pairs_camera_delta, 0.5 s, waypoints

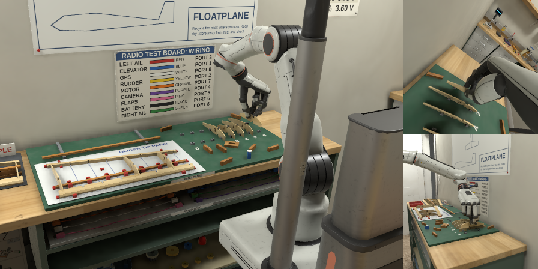R 203 -87 1715, -2 91 41, 89 -18 43, 0, tips 21 56 176, 33 77 178, 9 77 178, -14 58 85, -30 57 77. Camera 669, 4 -92 -40

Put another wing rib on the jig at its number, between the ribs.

position x=-80 y=+6 z=-85 rotation rx=-0.2 ry=+0.3 rz=-0.8 thumb thumb_x=+1 thumb_y=+4 thumb_z=-1 index index_x=+0 index_y=-2 index_z=-1 middle middle_x=+0 middle_y=-1 middle_z=+0 ring ring_x=-1 ring_y=+1 ring_z=-1 little little_x=+1 little_y=+0 little_z=-1
